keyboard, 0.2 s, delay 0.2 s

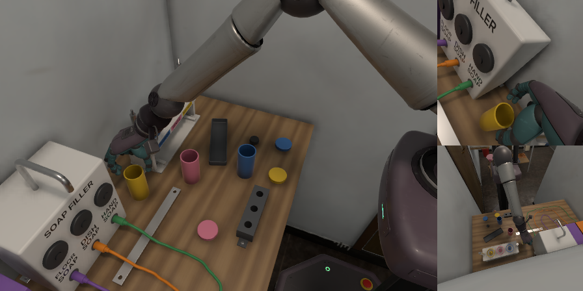R -222 618 494, 0 100 0, -100 0 -5, 63, tips 15 7 125, 24 84 125, 7 85 126, -10 40 66, -21 39 60. Base. Camera 735, 0 73 68, 100 0 0

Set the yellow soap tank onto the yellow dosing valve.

> f5 x15 thumb 0 2 0 index 0 -3 0 middle 0 -4 -1
